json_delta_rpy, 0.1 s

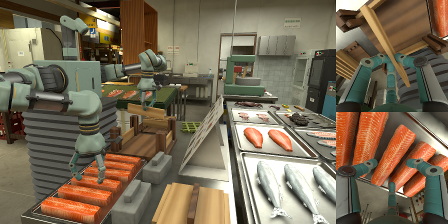R 361 -367 59, 0 0 -100, 0 -100 0, 70, tips 0 -44 147, 37 21 147, -37 21 147. L 401 47 204, -6 1 -100, 0 -100 -1, 4, tips 0 15 146, 7 -5 144, -5 -6 143. Base. Camera 743 -902 427, -23 94 -24, 97 24 1

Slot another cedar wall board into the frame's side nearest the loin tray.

{"left": {"position": {"x": 2.0, "y": -23.3, "z": 1.6}, "rotation": {"roll": 0.3, "pitch": 0.6, "yaw": 0.0}, "grip": 0.04}}
